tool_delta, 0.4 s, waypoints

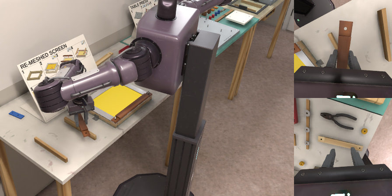R 151 965 1721, 0 100 -1, 96 0 -28, 42. L -223 1040 1155, 0 100 0, -90 0 -43, 29. Base. Camera 1131, 4 61 79, 100 -7 0

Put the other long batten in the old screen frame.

R500501500500500500500 L415443500500499549471 B500500500
